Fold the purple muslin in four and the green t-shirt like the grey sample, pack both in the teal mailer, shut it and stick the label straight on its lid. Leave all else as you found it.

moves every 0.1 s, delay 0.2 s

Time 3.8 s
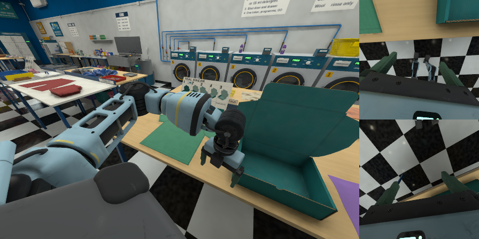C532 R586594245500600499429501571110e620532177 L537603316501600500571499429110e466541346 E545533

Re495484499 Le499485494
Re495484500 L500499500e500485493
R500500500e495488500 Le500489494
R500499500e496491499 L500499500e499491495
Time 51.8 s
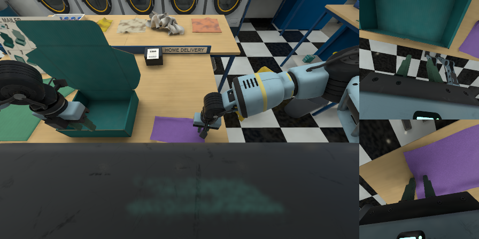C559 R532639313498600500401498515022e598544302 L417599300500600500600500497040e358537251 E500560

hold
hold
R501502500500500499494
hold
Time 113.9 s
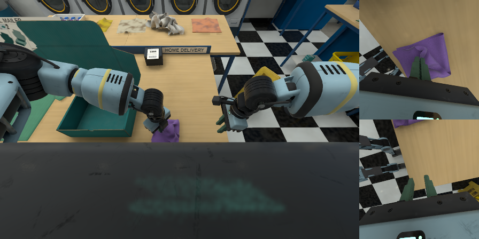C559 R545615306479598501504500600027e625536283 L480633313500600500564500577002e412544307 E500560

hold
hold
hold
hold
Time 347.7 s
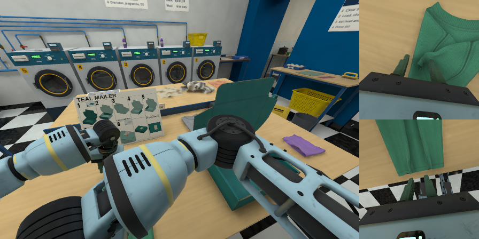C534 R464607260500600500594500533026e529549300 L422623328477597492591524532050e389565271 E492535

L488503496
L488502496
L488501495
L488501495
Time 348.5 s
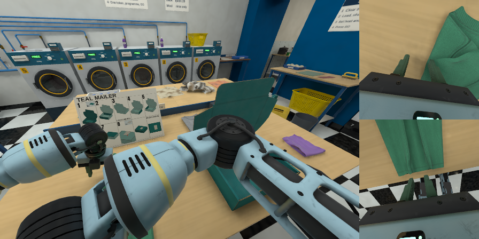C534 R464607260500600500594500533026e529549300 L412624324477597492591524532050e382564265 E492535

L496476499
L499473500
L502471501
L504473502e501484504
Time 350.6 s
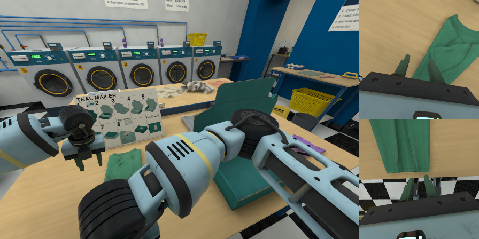C534 R479604266494600499586506550029e549548307 L417604320486599493584515553047e378556263 E492535

R526497513500489503500 L517497491503487495500
R527498513500488503500 L520498490503486495500
R527499513500487503503 L521499489503486495497
R526498514500487504500 L523498490503486494500
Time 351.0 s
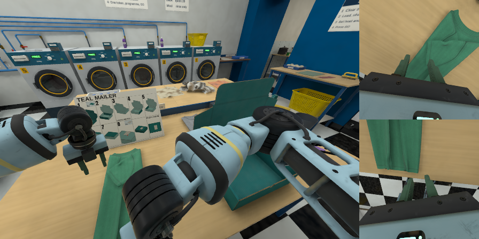C534 R489603271490600499578508562029e561548308 L423603317493600495575509565047e378557262 E492535

R525498514501487504500 L525498489503485494500
R524499513502486504500 L526499488503484494500
R522500513502485503500 L527500487502484494500
R521501514503484503500 L528501486500485495500
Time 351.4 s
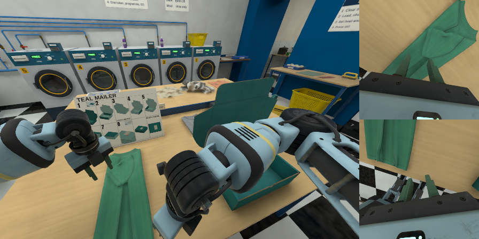C534 R500602276485599497564512576032e579549307 L433602312502600499560500580044e377559261 E492535

R520501515505483503503 L530501486499485495497
R519502514506483502500 L531502486499485494500
R517503514505484502500e525498490 L531502486500486494500
R514503513505485502500 L531503487500486495500
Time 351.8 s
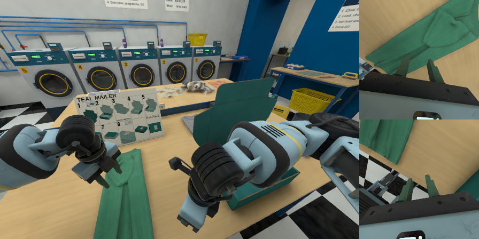C534 R511603283480598498540510591035e597550302 L447603305511599501536495593041e379562262 E492535

R513503513505486503500 L530504487499487495500
R512504512504487502500 L529504488499488495500
R510504511503487502500 L528503488499489496500
R508503510503489502500 L525503489499490497500e510504509
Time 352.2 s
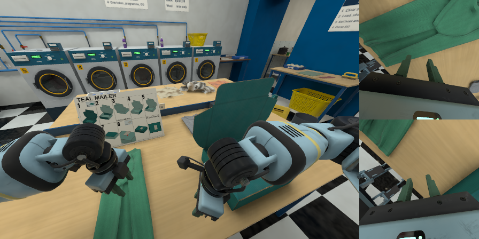C534 R517604288477597500519504598035e606551298 L460604300518598504516493598041e383566265 E492535

R507503509503490502500 L523503490500491497497
R506503508503491501500 L522503491500492497500
R505503507503492501503 L521504492499493497500
R504503506503493501500 L518503493500494497500
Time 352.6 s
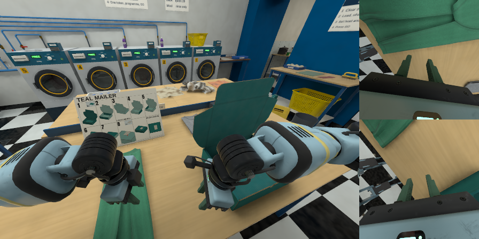C534 R520605292475597501504500600035e611551295 L470605295522597506503494600038e387567268 E492535

R503503506502493501500 L517503493500494497500
R503503505502493501500 L516503494500494498500
R503502505502494501500 L514502494500495498500
R502501503 L508501496500497499500
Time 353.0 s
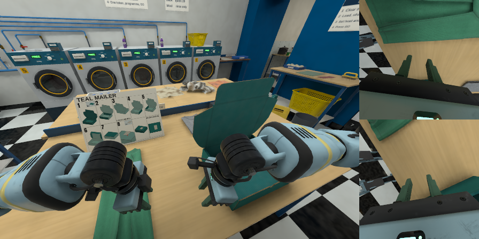C534 R522607295473596501491496599038e614553293 L479607292526596508491495599038e393571272 E492535

hold
hold
L500500501
B500501501
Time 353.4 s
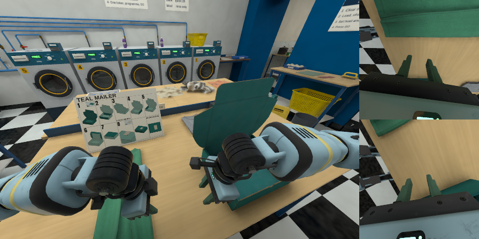C534 R523607296472596501487495599038e615553292 L482607290526596509487495599038e394572273 E492535

B496504505
B488511513
B479519522
B472525529
B468529534
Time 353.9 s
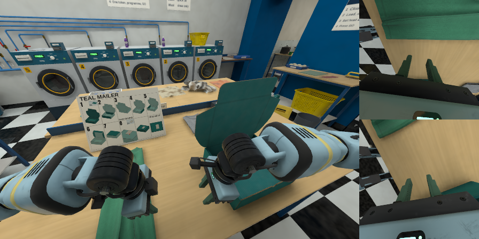C534 R523607296472596501487495599038e614553291 L482607290526596508487495599038e393572271 E492535

B466530536
B467529535
B470527533
B475523527
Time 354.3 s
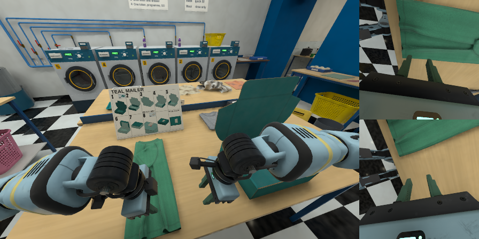C534 R523607296472596501487495599038e612553292 L482607291526596509487495599038e392572269 E492535

B482516520
B491508510
hold
hold
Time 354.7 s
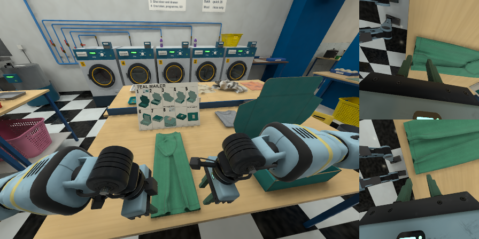C534 R523607296473596502487495599038e615553293 L482607291527596509487494599038e395572273 E492535

hold
hold
hold
hold
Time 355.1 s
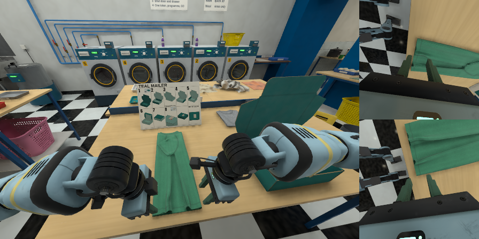C534 R523607296472596501487495599038e614553292 L482607291526596509487495599038e394572272 E492535

hold
E502502
E513511
E528525
E536531
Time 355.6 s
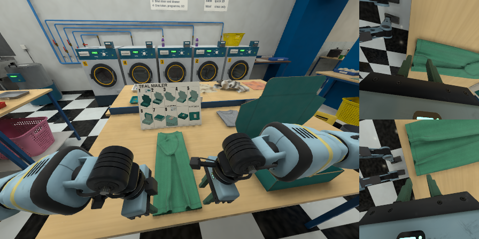C534 R523607296472596501487495599038e615553292 L482607291526596509487495599038e394572273 E492535

E527524
hold
hold
hold
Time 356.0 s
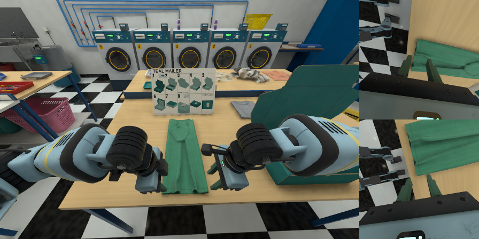C540 R531605294473596505499495600038e622550279 L490605294527596505500495600038e400570287 E499541

hold
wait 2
R498507500 L500507500
R496515501 L499514500
R494522501 L498521500500500501500
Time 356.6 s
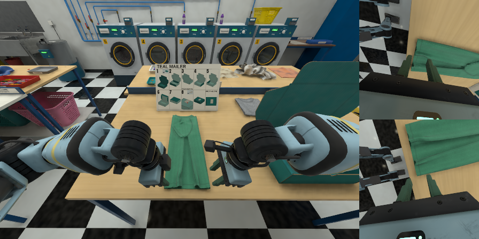C541 R532605294473596505501495600038e622550277 L491605294527596505501495600038e401569289 E500542

R494525501500500499500 L499525500
R495528500 L499526499
R496527500 L499526499500500501500
R498524500 L500523500
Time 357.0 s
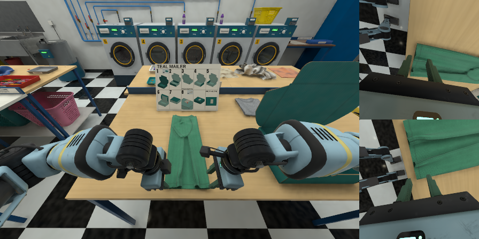C541 R530613294474596505501495600038e620555279 L491613294527596505501495600038e401574287 E500542

R500519500 L500519500
R500513500e499503500 L500513500
R500508500 L500509500
R500504500
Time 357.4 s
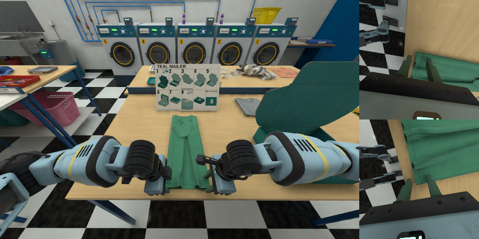C541 R529624294474596505501495600038e618561279 L490623294526597505501495600038e400578284 E500542

hold
hold
hold
R500500501500500500495 L500501500500500500495
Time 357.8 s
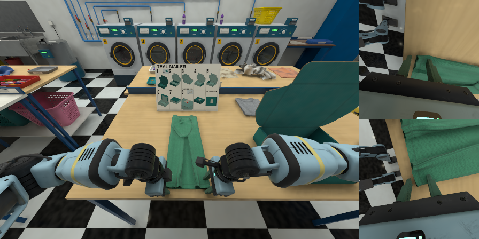C541 R529626294474596505501495600038e618561279 L490625294526596505501494600038e400580284 E500542

R500501501500500500490 L500501500500500500490
hold
L500500501
R500500500
L500501500
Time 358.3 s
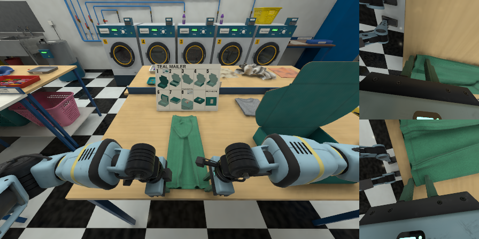C541 R529626294474596505501495600028e618561279 L490625294526596505501494600028e400580284 E500542

hold
hold
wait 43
R500500500500500500493 L500500500499500500495
R500500501
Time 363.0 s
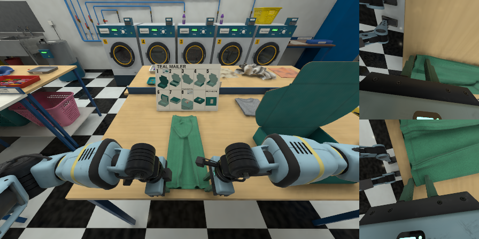C541 R529626294474596505501495600028e618561279 L490625294526596505501494600028e400580284 E500542

L500501501
hold
hold
hold
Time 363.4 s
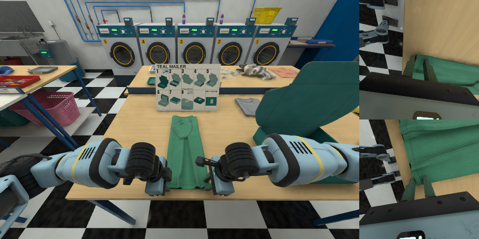C541 R529626294474596505501495600021e618561279 L490625295526597504501495600023e400579284 E500542

R500501500500500500496 L500500500500500500493
hold
R500500501
L500501501
hold
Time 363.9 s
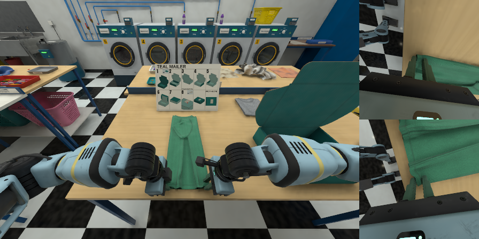C541 R529626295474596505501495600017e618561279 L490625294526597504501495600016e400579284 E500542

R500501500
R500501500500500500494 L500501500500500500496
hold
hold
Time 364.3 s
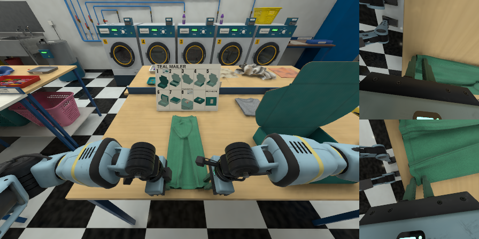C541 R529626295474596505501495600017e618561279 L490625295526597504501495600016e400579284 E500542

hold
R500500500500500500497 L500500500500500500496
R500500501
R500500501500500500497 L500501501500500500497
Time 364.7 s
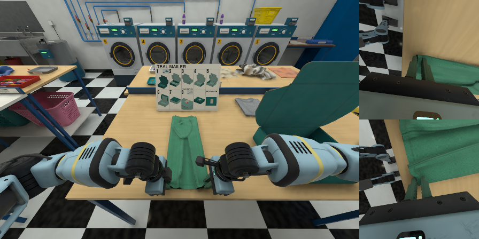C541 R529626295474596505501495600008e618561279 L490625295526596505501495600008e400579284 E500542

hold
R500500501500500500503 L500501501500500500503
R500500501500500500495 L500500501500500500495
hold
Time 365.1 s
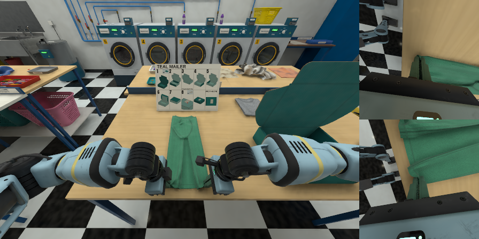C541 R529626295474596505501495600005e618561279 L490625295526596505501495600004e400579284 E500542

hold
L500501500
hold
R500497499 L500498499
R500494498 L500494499
R500489496 L500489497
